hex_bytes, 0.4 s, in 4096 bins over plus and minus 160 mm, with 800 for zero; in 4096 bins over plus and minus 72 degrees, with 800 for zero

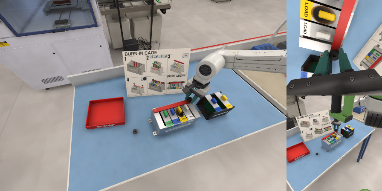R 257 505 346, 0 100 0, -68 0 73, 25. Base. Camera 648, 0 81 59, 100 0 0

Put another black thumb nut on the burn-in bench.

8077FC7EA7FD7FE5A3D59800800800
